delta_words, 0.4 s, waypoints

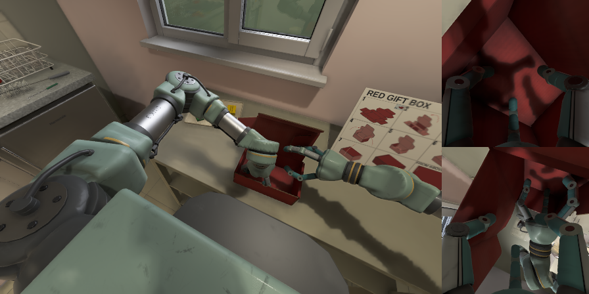R 241 440 310, -68 40 62, -70 -8 -71, 75, tips 0 -46 147, 40 23 147, -39 23 146. L 160 570 320, 20 95 25, 60 -32 73, 80, tips 0 50 146, 41 -25 146, -36 -27 146. Base. Head 27 52. Camera 596, 0 78 62, 100 0 0

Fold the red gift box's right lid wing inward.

R right 11 down 6 near 49 tipaway 4 ccw 4 tipright 2 open 1t500498500i500500500m501501500 L down 16 ccw 1 tipright 1 open 24t500500500i502490501m472493500 B500500500
